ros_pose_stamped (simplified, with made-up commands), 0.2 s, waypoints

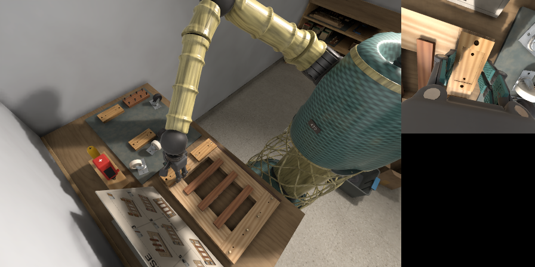R 757 -60 914, 1 0 -100, 42 -91 0, 57. Base. Camera 821 259 1652, -25 -52 -81, -94 33 8
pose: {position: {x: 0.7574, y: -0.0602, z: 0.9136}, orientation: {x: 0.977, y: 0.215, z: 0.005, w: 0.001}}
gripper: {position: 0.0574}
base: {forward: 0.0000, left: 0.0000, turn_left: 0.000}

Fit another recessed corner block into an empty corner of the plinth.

pose: {position: {x: 0.7575, y: -0.0606, z: 0.9094}, orientation: {x: 0.976, y: 0.216, z: 0.006, w: 0.000}}
gripper: {position: 0.0474}
